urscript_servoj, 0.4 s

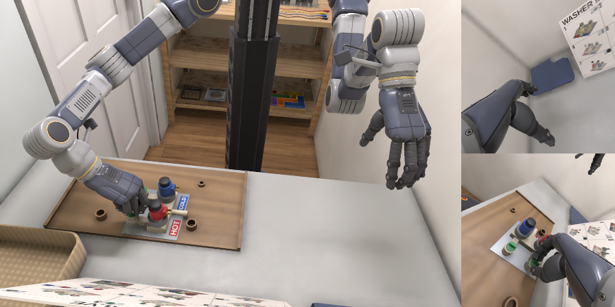R joints 67 60 -67 55 90 -91 -94, 470 -417 63, 0 0 -100, 24 97 0, 13, tips 15 33 125, 24 60 126, 7 63 125, -10 40 66, -21 39 60. L joints -14 51 -2 89 -7 -103 11, 582 80 257, 1 -1 -100, -100 2 -1, 96, tips 15 12 123, 21 -106 124, 4 -106 125, -13 -107 122, -28 -104 102. Torso joints 602. Base. Camera 965 -286 657, -73 15 -67, 17 99 4
servoj([1.1673, 1.0458, -1.1764, 0.9583, 1.5725, -1.5954, -1.6409]) # right
rq_move(220) # right
set_thumb([0.015, 0.033, 0.125]) # right
set_index([0.024, 0.060, 0.126]) # right
set_middle([0.007, 0.063, 0.125]) # right
set_ring([-0.010, 0.040, 0.066]) # right
set_little([-0.021, 0.039, 0.060]) # right
servoj([-0.2455, 0.8945, -0.0374, 1.5571, -0.1183, -1.8005, 0.1956]) # left
rq_move(0) # left
set_thumb([0.015, 0.012, 0.123]) # left
set_index([0.021, -0.106, 0.124]) # left
set_middle([0.004, -0.106, 0.125]) # left
set_ring([-0.013, -0.107, 0.122]) # left
set_little([-0.028, -0.104, 0.102]) # left
set_torso([0.602])
set_base([0.000, 0.000, 0.0000])

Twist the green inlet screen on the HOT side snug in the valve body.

servoj([1.1868, 1.0227, -1.1704, 1.0030, 1.5542, -1.5530, -1.5611]) # right
rq_move(255) # right
set_thumb([0.015, 0.043, 0.124]) # right
set_index([0.024, 0.050, 0.125]) # right
set_middle([0.007, 0.053, 0.125]) # right
servoj([-0.2460, 0.8951, -0.0377, 1.5545, -0.1186, -1.7991, 0.1962]) # left
